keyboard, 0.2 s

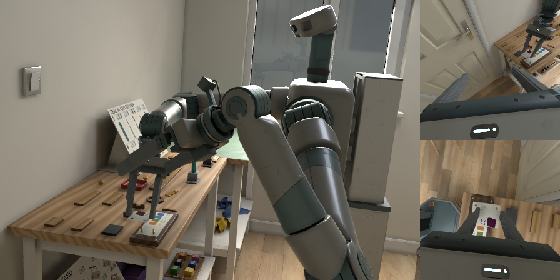R -167 499 1215, -7 94 -34, -98 -1 19, 59. L -109 261 882, -70 59 40, 59 15 79, 128. Base. Camera 1349, 1 22 98, 100 -7 0

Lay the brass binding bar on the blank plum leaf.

R> d14 f5 s4 x3
